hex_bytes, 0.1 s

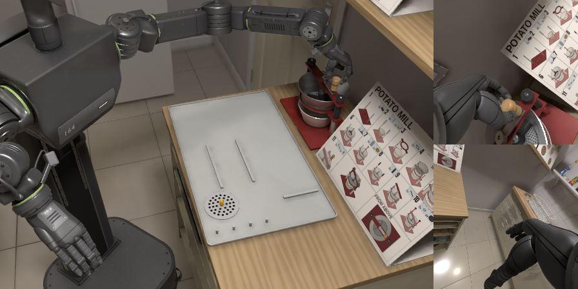R -254 694 430, 0 100 0, 84 0 -54, 81, tips 13 -10 103, 18 89 104, 3 90 105, -11 90 102, -24 88 86. L 368 788 1080, -1 100 0, -100 -1 7, 19, tips 13 -25 104, 19 -56 105, 5 -57 105, -9 -36 47, -18 -35 43. Base. Camera 1012, 0 70 71, 100 0 0

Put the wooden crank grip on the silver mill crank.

800800800800800800000800800800800800800800800800800800800800800800802800822800800800F35800800800800800800800800800800800800800800800800800800
